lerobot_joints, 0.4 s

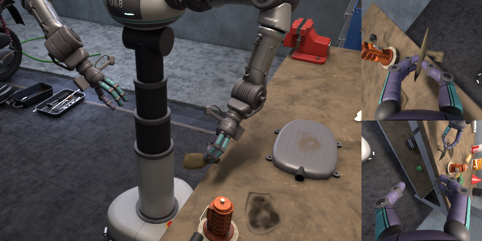R joints 99 -2 60 70 -30 -34 -37, 352 135 154, -9 67 -74, 30 72 62, 50, tips 0 -31 96, 8 30 97, -8 30 97. L joints 127 66 -10 103 -80 28 48, 332 360 68, 75 -23 -62, -61 -61 -51, 3, tips 0 4 95, 8 -8 97, -8 -12 96. Torso joints 410. Camera 890 586 555, -74 -39 -55, -47 88 0
{"right_j1.pos": 98.7, "right_j2.pos": -1.6, "right_j3.pos": 60.0, "right_j4.pos": 70.1, "right_j5.pos": -30.3, "right_j6.pos": -34.3, "right_j7.pos": -36.5, "right_grip.pos": 60, "right_thumb_x.pos": 0.0, "right_thumb_y.pos": -30.8, "right_thumb_z.pos": 95.8, "right_index_x.pos": 7.6, "right_index_y.pos": 30.4, "right_index_z.pos": 96.6, "right_middle_x.pos": -7.6, "right_middle_y.pos": 29.8, "right_middle_z.pos": 97.0, "left_j1.pos": 127.0, "left_j2.pos": 66.2, "left_j3.pos": -10.4, "left_j4.pos": 103.0, "left_j5.pos": -80.4, "left_j6.pos": 28.4, "left_j7.pos": 47.8, "left_grip.pos": 3, "left_thumb_x.pos": 0.0, "left_thumb_y.pos": 4.2, "left_thumb_z.pos": 95.3, "left_index_x.pos": 7.6, "left_index_y.pos": -7.8, "left_index_z.pos": 96.8, "left_middle_x.pos": -7.6, "left_middle_y.pos": -11.6, "left_middle_z.pos": 96.4, "t1.pos": 409.5}

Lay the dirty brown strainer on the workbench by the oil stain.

{"right_j1.pos": 98.7, "right_j2.pos": -1.7, "right_j3.pos": 60.0, "right_j4.pos": 70.1, "right_j5.pos": -30.3, "right_j6.pos": -34.2, "right_j7.pos": -36.5, "right_grip.pos": 60, "right_thumb_x.pos": 0.0, "right_thumb_y.pos": -30.8, "right_thumb_z.pos": 96.5, "right_index_x.pos": 7.6, "right_index_y.pos": 30.5, "right_index_z.pos": 96.9, "right_middle_x.pos": -7.6, "right_middle_y.pos": 30.1, "right_middle_z.pos": 97.0, "left_j1.pos": 116.8, "left_j2.pos": 52.8, "left_j3.pos": -15.3, "left_j4.pos": 83.9, "left_j5.pos": -104.7, "left_j6.pos": 31.8, "left_j7.pos": 85.7, "left_grip.pos": 0, "left_thumb_x.pos": 0.0, "left_thumb_y.pos": -4.9, "left_thumb_z.pos": 90.3, "left_index_x.pos": 7.6, "left_index_y.pos": 2.1, "left_index_z.pos": 92.7, "left_middle_x.pos": -7.6, "left_middle_y.pos": -5.4, "left_middle_z.pos": 94.3, "t1.pos": 409.5}
